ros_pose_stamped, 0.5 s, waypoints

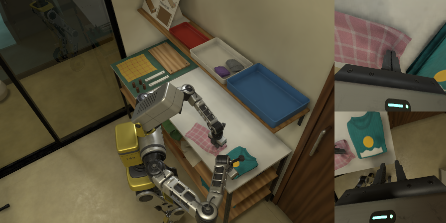R 435 -200 942, 32 12 -94, 34 -94 0, 26. L 446 84 783, 4 3 -100, 53 -85 -1, 2. Base. Camera 103 -870 2331, 4 65 -76, 98 -18 -11
right_pose: {position: {x: 0.4347, y: -0.1999, z: 0.9417}, orientation: {x: -0.970, y: -0.173, z: -0.171, w: 0.030}}
right_gripper: {position: 0.0256}
left_pose: {position: {x: 0.4463, y: 0.0841, z: 0.7826}, orientation: {x: -0.961, y: -0.274, z: -0.024, w: 0.010}}
left_gripper: {position: 0.0016}
base: {forward: 0.0000, left: 0.0000, turn_left: 0.000}

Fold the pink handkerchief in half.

right_pose: {position: {x: 0.4347, y: -0.2000, z: 0.9416}, orientation: {x: -0.970, y: -0.173, z: -0.171, w: 0.030}}
left_pose: {position: {x: 0.4475, y: 0.0834, z: 0.7845}, orientation: {x: -0.961, y: -0.274, z: -0.027, w: 0.007}}
left_gripper: {position: 0.0519}
base: {forward: -0.0002, left: 0.0000, turn_left: 0.000}
